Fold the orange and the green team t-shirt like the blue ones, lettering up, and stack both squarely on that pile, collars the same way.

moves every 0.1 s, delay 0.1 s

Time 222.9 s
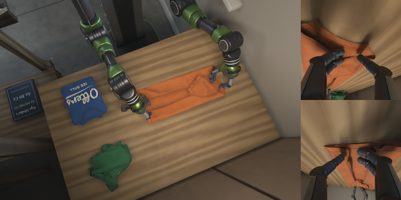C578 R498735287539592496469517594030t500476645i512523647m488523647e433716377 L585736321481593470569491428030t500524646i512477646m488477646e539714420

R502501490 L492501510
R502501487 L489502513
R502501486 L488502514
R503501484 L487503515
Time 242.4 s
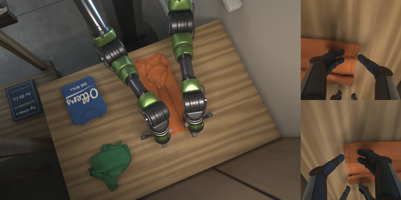C578 R512726256500600500469500595030t500476645i512523647m488523647e460692343 L546729267500600499533499406031t500525645i512477646m488477646e530681371

R502505501 L500503500
R502509502 L500506499
R502511502 L501507500
R502513502 L501508499
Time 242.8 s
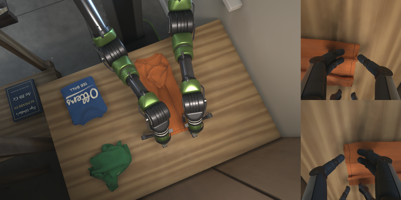C578 R513728256500600500469500595030t500476645i512523647m488523647e460692343 L546731267500600499533499406031t500525645i512477646m488477646e530680370

R503514502 L501509500
R502514502 L500510500501501500500
R502513502 L500509500
R501512502 L500508501
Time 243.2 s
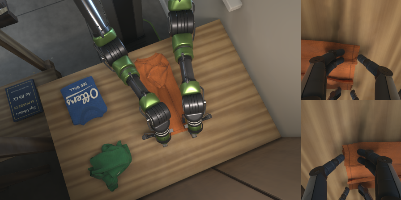C578 R513733256500600500469500595030t500476645i512523647m488523647e460693344 L546734266500600500532500405031t500525645i512477646m488477646e531679370

R500509501 L500506501
R500506501
hold
hold
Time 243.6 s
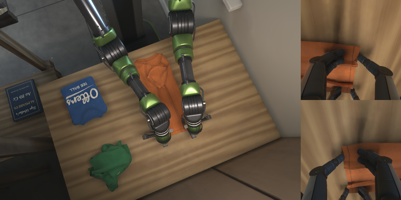C578 R513736256500600500469500595030t500476645i512523647m488523647e459693344 L546736266500600500532500405031t500525645i512477646m488477646e531679369

L500499502
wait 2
L500500502
R500501501 L500501501
R500502501 L500503501
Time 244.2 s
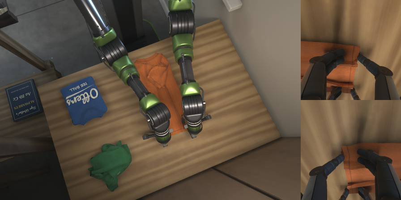C578 R513736256500600500469500595030t500476645i512523647m488523647e459693344 L546736266500600500532500405031t500525645i512477646m488477646e531679369

R500503502 L500503501
R499503502 L500504502
R499503502 L500503502
R500503501 L500504502
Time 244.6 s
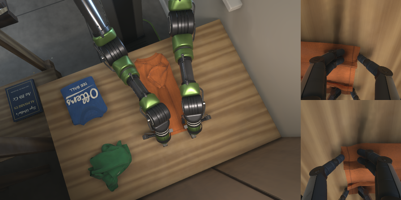C578 R513737256500600500469500595030t500476645i512523646m488523646e459693344 L546737266500600500532500405031t500525645i512477646m488477646e531679369

hold
Li500499501
Lm500499501
hold
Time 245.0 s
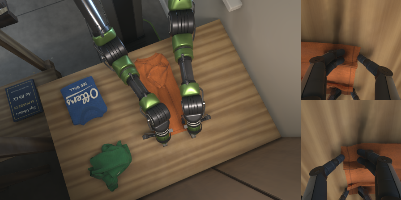C578 R513737256500600500469500595030t500476645i512523646m488523646e459693344 L546737266500600500532500405030t500525645i512477646m488477646e531679369

hold
R499503502t500505500i500496500m500496500 L499503502t500495500i500504500m500504500
R499503503 L499503504
R498502505t500505500 L498503505i500504500
R498502506t500505500i500496500m500496500 L498502506t500495500i500504500m500504500
R498503506t500505500i500496501 L498502506i500504500
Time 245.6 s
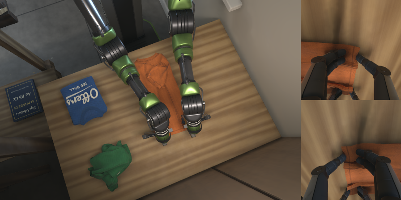C578 R513737257500600500469500595021t500481645i512519646m488519646e459694345 L546737267500600500532500405022t500520645i512481646m488480646e531680370

R498502506t500505500i500497501m500497501 L498503507t500495500i500504501m500503501
R498502506t500505500i500496501m500497501 L498503507t500495500i500503501m500503501
R498503507t500505500i500496500m500497501 L498503507t500495500i500503501m500503501
R498503506t500505500i500496500m500497501 L498503506t500495500i500504501m500503501
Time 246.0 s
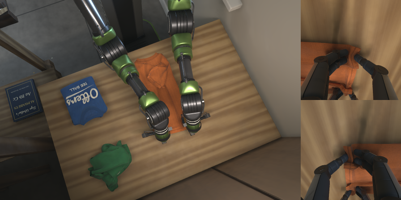C578 R513737259500600500469500595010t500486645i512513646m488514646e458695346 L546737269500600500532500405012t500515645i512486646m488486646e530682372

Rt500505500i500496501m500497501 L499503505t500495500i500504501m500503501
Rt500506500i500496501m500497501 Lt500495500i500504501m500503501
Rt500501499i500496500m500496500 Lt500494500i500504501m500504501
Ri500494500m500495500 L500504502t500493499i500505500m500504500
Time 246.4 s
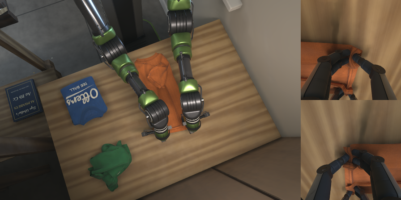C578 R512737260501600500469501595004t500488647i512510647m488510647e458696347 L545737270500600500532500405004t500512646i512491647m488490646e530683372

Ri500494500m500495500 Lt500498499i500506500m500505500
R499503501i500494500m500495500 Li500502499m500506499
Rt500502499i500499499m500494500 L500504501t500487495i500508497m500507497
Rm500494499 L500504501t500478490i500513494m500513494
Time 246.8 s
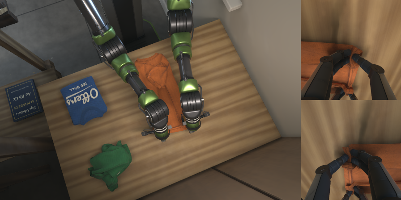C578 R512737260500600500469500595004t500486646i512507648m488507647e458696347 L545737270500600500532500405003t500512647i512493647m488492647e530683372

R500503500i500497499m500498499 Lt500472485i500518491m500517491
Rt500512495i500490496m500493496
Rt500520491i500483493m500486493 Lt500476486
Rt500525487i500480490m500482491
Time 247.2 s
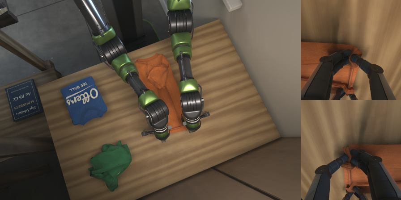C578 R512737260500600500469500595002t500486646i512506647m488505646e458696347 L545737270500600500532500405000t500508646i512493647m488493646e530683372

Rm500482491
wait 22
R498492504499500500500 L499493505499500500500
R497481507497500500500 L497482508498500500500
R496472511 L496473512496500500500
R495466514496500499500 L495466515496500499500
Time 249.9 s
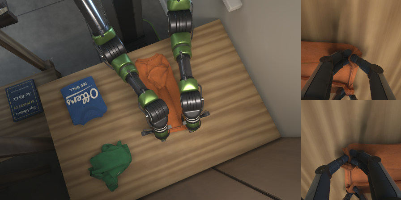C578 R512735261500600499469502595001t500487645i512505646m488505646e457697348 L545735271500600499532499405000t500507645i512493647m488493646e529686375

R494466517496500499500 L494465518496500499500
R494467519496500499500 L493466519496500499500
R493468520496499499500 L493469520497500499500
R493469522497499499500 L493470522497500499500
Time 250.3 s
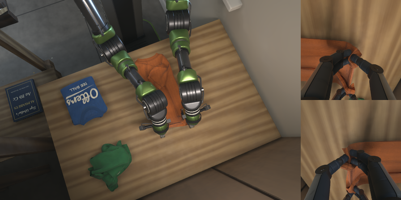C578 R510724266502600494469506595001t500487645i512505646m488505646e456700352 L543724276501600494532494406000t500507645i512493647m488493646e528692380

R492470523497500499500 L492471524497500499500
R492472526497500499500 L490472526496500499500
R491473527496500499500 L489473528496500499500
R490475529496500499500 L489475529497500499500
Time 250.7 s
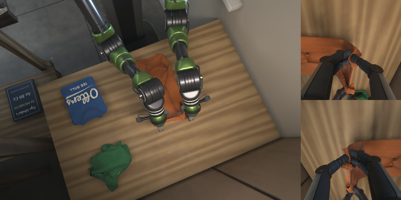C578 R508714273503599490468510594001t500487646i512505646m488505646e455703356 L540715283503599490532490406000t500507645i512493647m488493646e527697385

R489477530496500499500 L489477530497500498500
R490479531497500499500 L489479531497500498500
R490481532497500499500 L488481533497500499500
R489484532497500499500 L489483532497500499500
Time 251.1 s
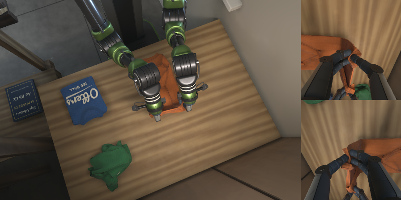C578 R504707282505599486468515594001t500487646i512504646m488505646e453706361 L537707292505599486532485406000t500507645i512493647m488493646e524701391

R492489523 L491489524
R495494514
L498498505
hold
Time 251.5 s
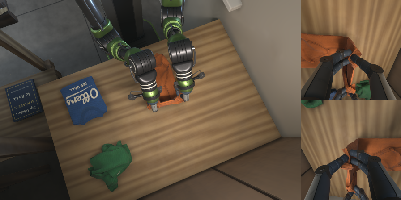C578 R502704289506598483469518593001t500487646i512504646m488505646e451708364 L534704299505598484532483407000t500507645i512493647m488493646e523703394

hold
hold
hold
hold
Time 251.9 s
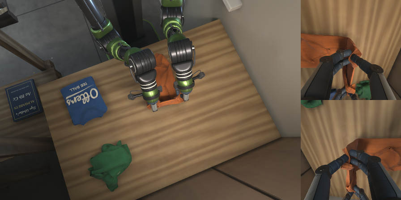C578 R502704289505598484469517593001t500487646i512504646m488505646e451708364 L534704299505599484532483407000t500507645i512493647m488493646e523703394

hold
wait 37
R497495512498500499500 L496494512498499499500
R493490523 L492490522497499499500
R490489532496500499500 L488488532496499498500
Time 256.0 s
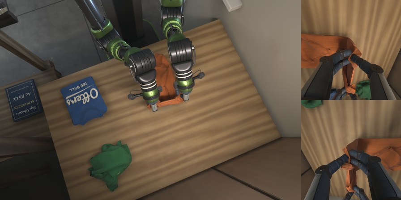C578 R502703290506598483469518593001t500487646i512504646m488505646e450709366 L534703300506598483532482407000t500507645i512493647m488493646e523705396

R488490535496500499500 L487490536496500499500
R488495536496499499500 L487494537496500499500
R488497536497500499500 L487498537497500499500
R488501536497500499500 L487501536497500499500
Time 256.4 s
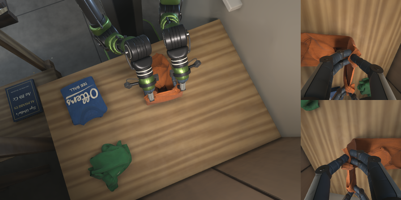C578 R498700301507597479469523592001t500487646i512504646m488505646e446713373 L529700311507597479532477408000t500507645i512493647m488493646e521709404

R488503536497500499500 L487503536497500498500
R488506535496500499500 L487506535496500499500
R488508534496500499500 L487508535496500499500
R489510534496500499500 L487511534496500499500
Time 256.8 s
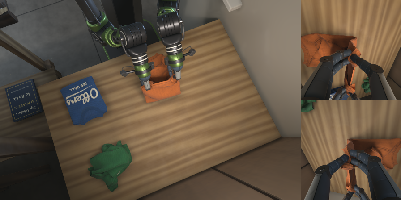C578 R494702312509596475469527591001t500487646i512504646m488505646e440716383 L525702322509596475532473409000t500507645i512493647m488493646e519714415

R489513533497500499500 L488513533497500499500
R490515532497500499500 L488515532497500498500
R490517530497499499500 L489517530497500499500
R490520528496500499500 L489520529497500499500
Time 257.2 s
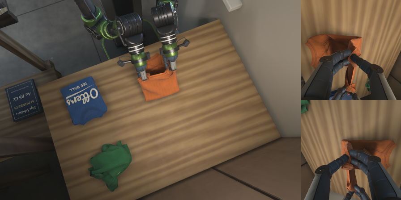C578 R491706322510595471469531590001t500487646i512504646m488505646e429719393 L521706333510595471531469410000t500507645i512493647m488493646e519717429

R490522527496500498500 L490522528496500499500
R491524526496500499500 L490524526
R491525525497499499500 L491525525496500498500
R492526522497499499500 L492526522
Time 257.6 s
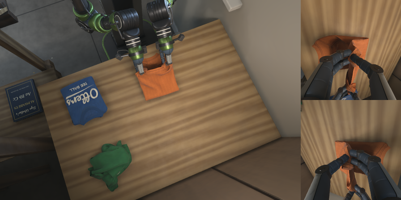C578 R488713331511594467470535589001t500487646i512504646m488505646e416719402 L518713341511594467531466411000t500507645i512493647m488493646e522719444

R493528520497500498500 L493528521496500499500
R494529518496500498500 L494529518496500499500
R494530517496500499500 L494530517496500499500
R495531515496500499500 L495531515496500499500
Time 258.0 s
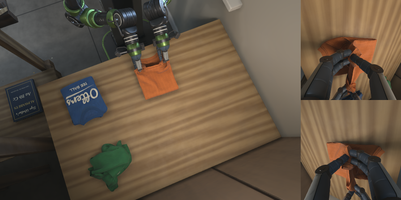C578 R485722337513592464470539587001t500487646i512504646m488505646e403716407 L516722347513592463531461413000t500507645i512493647m488493646e526718457

R496530512496500499500 L495530512496500499500
R498522508 L497522508
L498512505
hold
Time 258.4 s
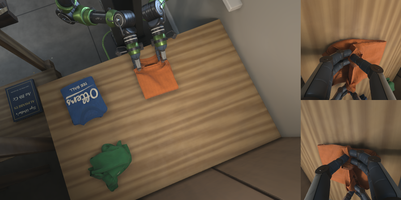C578 R484731340513591460470542586001t500487646i512504646m488505646e396714409 L514731351514591460530458415000t500507645i512493647m488493646e529717465

hold
hold
hold
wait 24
R499500501503500501500t500521489i500485492m500485492 L500500501503500501500t500481489i500515492m500514493
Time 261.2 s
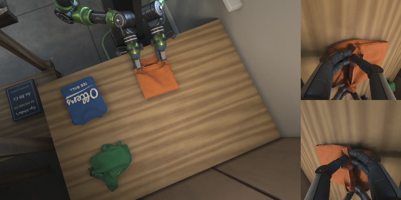C578 R484731340514591460470542586001t500487646i512504646m488505646e395714409 L514731351514591460530458415000t500507645i512493647m488493646e529717465

R499500502506500502500t500509495i500498497m500498497 L499500502506500502500t500494495i500503496m500502497
R499500503509500503500t500495499i500513500m500513500 L499500502509500503500t500511500i500489500m500489500
R499501503510500503500t500489500i500518500m500517500 L499500503510500503500t500517501i500484501m500485501
R499500503511500503500t500487501i500518501m500517501 L499500503511501503500t500518501i500483501m500484501
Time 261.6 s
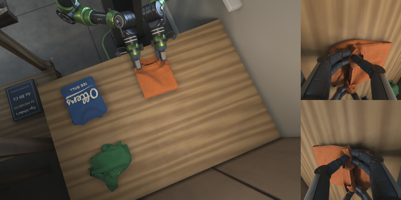C578 R484732341511594467469535589014t500483645i512514646m488514646e399715409 L514732352511594467531465412013t500515645i512485646m488485646e527718462

R499500503512500504500t500492501i500511501m500510501 L499500503512501504500t500510501i500491501m500491501
R499500504512500504500i500504500m500503500 L499500503512501504500t500503500i500497500m500497500
R499501504512500504500 L499501503512500504500
R499501503512500504500i500499500 L499501503512500504500
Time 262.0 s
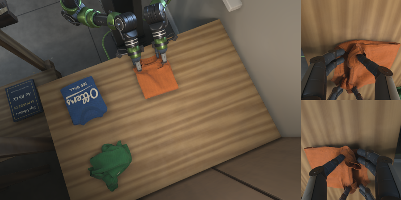C578 R484732342507598480468521592031t500475645i512524646m488523646e405717407 L514732353507598479532478408031t500525645i512476647m488477646e525719456

R499501503511500504500t500501500 L499501503512500503500
R499500503511500504500 L499500503511500503500
R499501503510500503500 L499500503510500503500
R499500502 L499500503
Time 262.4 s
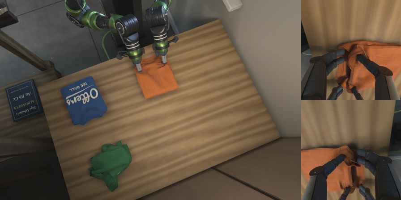C578 R483733343503600492468509594030t500476645i512523646m488523646e411718405 L513733354503600492532491406031t500525645i512477647m488477646e523719449

hold
hold
hold
hold
hold
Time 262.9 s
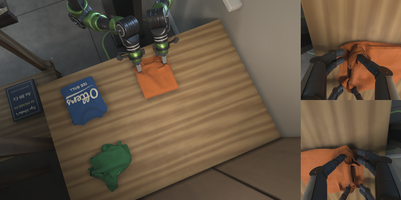C578 R483733343502600495468505594030t500476645i512523646m488523646e412718405 L513733354502600495532494406031t500525645i512477647m488477646e522719448

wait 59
R499500502503500502500 L499501502504500501500
R499501503507500503500 L499502502507500503500
R499501504509500504500 L499502503509500504500
R499501504510500504500 L499502504510500504500
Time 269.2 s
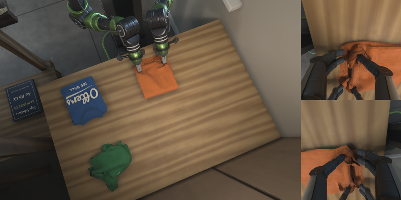C578 R483733344500600499468501595030t500476645i512523646m488523646e415719403 L513733355500600499533499405031t500525645i512477647m488477646e522719445

R498500506 L498501506
R497500508505500502500 L497500509505500501500
R496500511 L496500511
R496500514 L496500513t500499500
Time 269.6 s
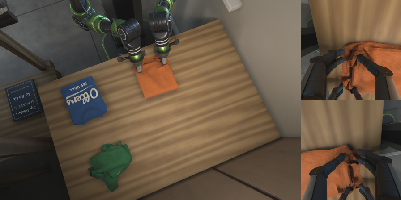C578 R482733346497600507468493594030t500476645i512523646m488523646e417719402 L512734357497600507532507406031t500525645i512477647m488477646e522719443

R495500515501500500500t500499500 L495500514501500500500
R495500516 L495500515
R494500516501499500500 L494501516501500501500
R495500516 L495501517501500501500
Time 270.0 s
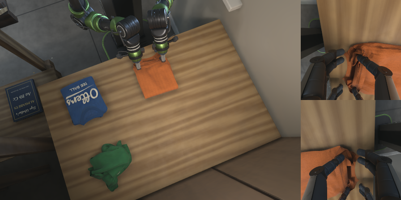C578 R481733350497600508467492594030t500475645i512523646m488523646e413718404 L511734361498600508532508406030t500524645i512477647m488477646e522719447

R495500515501500500500t500501500 L495500516501500501500
R495500514501500500500 L495500515
R496500512 L495499513501500500500
R496500510501500501500 L496499511
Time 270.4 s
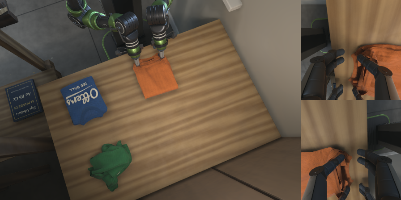C578 R479734355497600509467491594030t500476645i512523646m488523646e410718405 L509734366497600509532510406030t500524645i512477647m488477646e523719451

R498497507500500500500 L497497509
R499494505499500500500 L498494508499500500500
R499488504498500499500 L498488506498500499500
R499484504497500499500 L498483506497500499500
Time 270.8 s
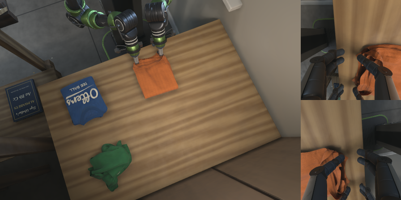C578 R478733357497600509467491594030t500476645i512523646m488523646e409718405 L508733368497600509532510406030t500524645i512477647m488477646e524719452

R499479503497500499500 L498479505497500499500
R499478502497500499500 L498477504497500499500
R499483501 L499483503
hold
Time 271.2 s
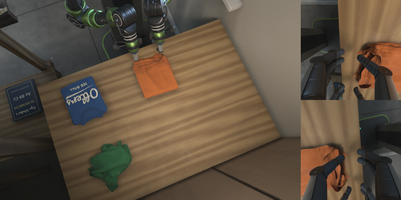C578 R478726358498600505467494594030t500476645i512523646m488523646e411718404 L508726370498600506533506406030t500524645i512477647m488477646e524719451

L500496501
R500499501
hold
hold
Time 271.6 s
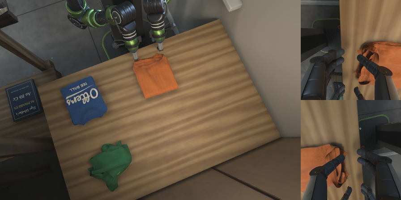C578 R478725358498600505467495594030t500476645i512523646m488523646e411718404 L508725370498600505533506406030t500524645i512477647m488477646e523719450

hold
R505497489 L505497488499500500500
R509494477499500500500 L510495476
R513493467 L514494465498501500500
R514494463498501499500 L516495461
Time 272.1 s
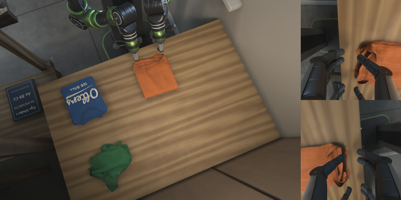C578 R480724354498600505467495594030t500476645i512523646m488523646e416719401 L510724366498600505533505406030t500524645i512477647m488477646e522719445

R515495462 L516496460498501499500
R515496462497500499500 L516496460498500499500
R514497462 L515497461497500499500
R514498463497500499500 L515497461497500499500
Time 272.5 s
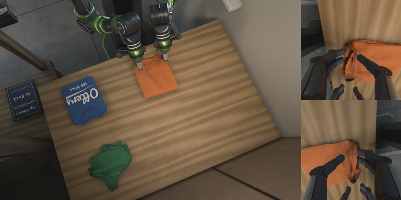C578 R485723341499600503468497595030t500476645i512523646m488523646e426719396 L515723352499600503532503405030t500524645i512477647m488477646e520718434

R514498462 L515498461
R515499462498501499500 L515499460498500499500
R515500459 L516500458498500499500
R516502457 L517502455
